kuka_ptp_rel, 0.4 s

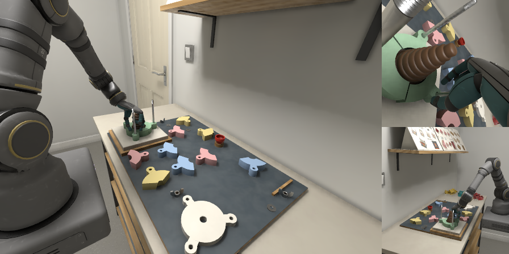R joints -47 26 11 111 -49 65 112, 349 241 87, -9 -21 -97, 88 -47 2, 17, tips 13 18 104, 13 59 106, 6 37 55. Torso joints 570. Base. Camera 169 -379 409, 53 72 -45, 82 -57 5

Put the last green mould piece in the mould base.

PTP_REL {A1 1.21, A2 -9.06, A3 1.08, A4 -3.85, A5 4.80, A6 8.50, A7 -10.22}
GRIP(20.6)
SET_thumb({thumb_x -0.1, thumb_y 2.0, thumb_z -0.1})
SET_middle({middle_x 0.0, middle_y -0.3, middle_z 5.6})
